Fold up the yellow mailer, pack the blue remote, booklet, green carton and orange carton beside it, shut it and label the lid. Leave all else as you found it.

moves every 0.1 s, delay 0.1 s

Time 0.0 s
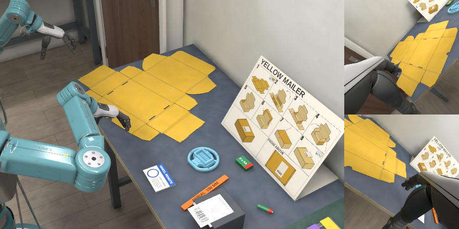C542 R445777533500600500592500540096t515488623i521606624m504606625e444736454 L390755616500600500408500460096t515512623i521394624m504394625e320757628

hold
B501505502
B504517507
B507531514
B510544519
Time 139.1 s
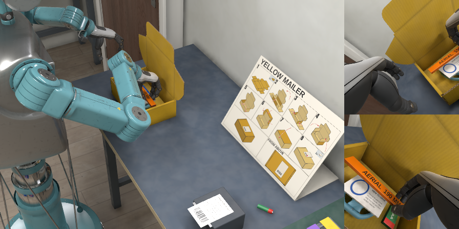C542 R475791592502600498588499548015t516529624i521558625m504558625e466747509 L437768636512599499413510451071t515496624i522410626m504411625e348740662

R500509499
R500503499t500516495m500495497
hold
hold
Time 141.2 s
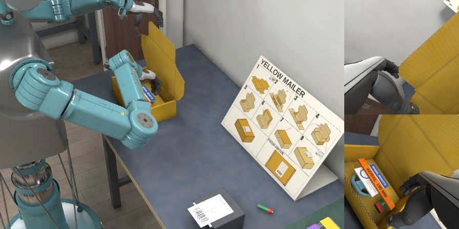C542 R473777579501600495565503576078t515499625i522592626m504591626e473738492 L479744637518598510414521453082t515502624i522405626m504405625e390733652

R502500477497473502500t500499500 L525501455
R503499478497473502500 L516500471
R504499479497473503500
R504500480497473503500
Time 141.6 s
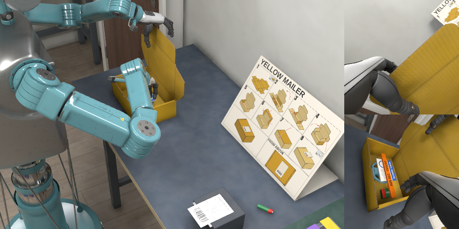C542 R475777568501599490524510597082t515498625i521595626m504595625e475732478 L486744625518598510414521453082t515502624i522405626m504405625e399732645

R504500481497473503500
R504500482497473502500
R504501484497475502500
R503505490498484502500
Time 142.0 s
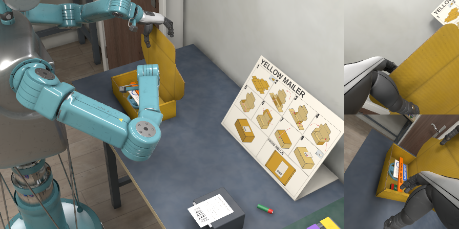C542 R476777561502599487490513599082t515498625i521595626m504595625e476727472 L486744625518598510414521453082t515502624i522405626m504405625e399732645

R501510497
R499513499
R499513500 L501502500
R500508500 L503510501502500498500
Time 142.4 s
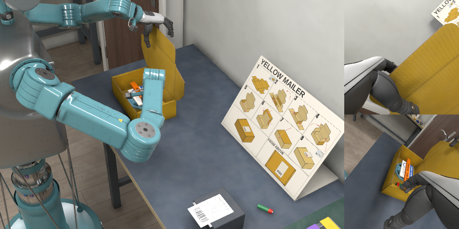C542 R476782560502599487485513598082t515498625i522595626m504595625e476728472 L486745625518598510414521453082t515502624i522405626m504405625e399732645

L505519503503500495500
L503517502504500492500
L497510499506500489500
Ri499501499m500501500 L491508496509500484500
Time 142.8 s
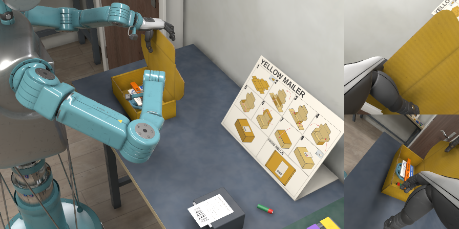C542 R476782560502599488485513598082t515498625i522595626m504595625e475728472 L486749625533593518419537455082t515502624i522405626m504405625e395737645

L489514494512499479500
L489522495514499476500e469527501
Ri499501500m501501500 L491531496514500476500e468528498
L494545498515500476500e469531491
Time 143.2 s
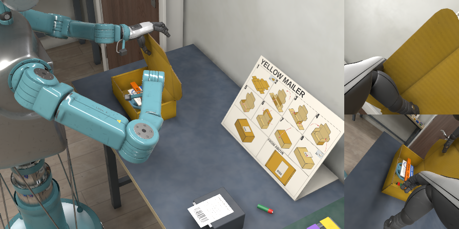C542 R476782560502599488485513598082t515498625i521595625m504595625e475728472 L482753623558575532434566463082t515502624i522405626m504405625e383747646

L497538498514500475500e475527487
Ri500500501m500502500 L496523497509501484500
L499510498504501494500
Ri501499500m500502500 L501507500i500505501
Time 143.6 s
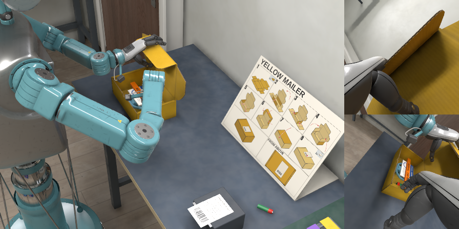C542 R476782560502599487485513598082t515498625i521596626m504595625e475728472 L482761623574554540453584474085t515502624i521400624m504405625e377754643

Li500507501
Li500508501
Li500508501
Li500508502
Li500508502
L500504502500499503500i500509502
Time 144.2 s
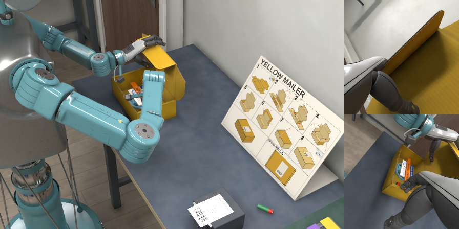C542 R476782560502599487485513598082t515498625i521596625m505595625e475728472 L482761623574554540452584474084t515502624i521402624m504405625e376754643

L494494509495499512500
L486483518489499520500i500510502
Rm499502501 L480479528489500520500e491475530
L477481533492501516500i500498500e484472532
